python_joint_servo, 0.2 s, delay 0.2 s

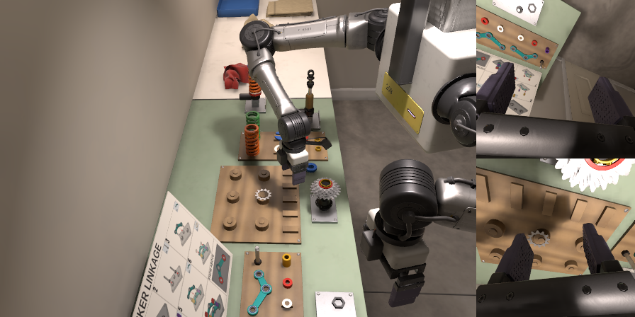R joints 84 28 -117 124 -112 69 -88, 350 -83 135, 0 0 -100, -16 99 0, 64. L joints 4 99 10 113 103 -99 25, 371 498 433, 0 0 -100, 0 100 0, 94. Torso joints 536. Base. Camera 651 876 1040, -11 -76 -64, -98 19 -6
right.servo_j([1.463, 0.483, -2.035, 2.158, -1.953, 1.207, -1.532])
right.gripper.move(0.064)
left.servo_j([0.065, 1.721, 0.170, 1.973, 1.804, -1.725, 0.428])
left.gripper.move(0.094)
torso.move(0.536)
base.move(0.000, 0.000, 0.000)

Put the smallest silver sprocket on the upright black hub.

right.servo_j([1.439, 0.527, -2.074, 1.913, -1.900, 1.085, -1.844])
left.servo_j([0.065, 1.721, 0.170, 1.973, 1.803, -1.725, 0.428])
